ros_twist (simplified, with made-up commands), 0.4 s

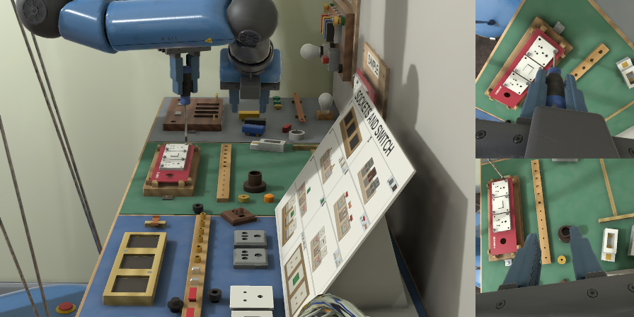R 509 -175 180, 0 67 -75, 100 0 -1, 37. L 386 47 152, 0 0 -100, 88 48 0, 22. Base. Camera 487 -1382 510, 0 94 -34, 100 0 1

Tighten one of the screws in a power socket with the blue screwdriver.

right_twist: {linear: {x: 0.000, y: 0.000, z: 0.000}, angular: {x: 0.00, y: 0.00, z: 0.00}}
right_gripper: {position: 0.037}
left_twist: {linear: {x: 0.000, y: 0.000, z: -0.006}, angular: {x: 0.00, y: 0.00, z: 0.00}}
left_gripper: {position: 0.000}
cmd_vel: {linear: {x: 0.000, y: 0.000}, angular: {z: 0.000}}
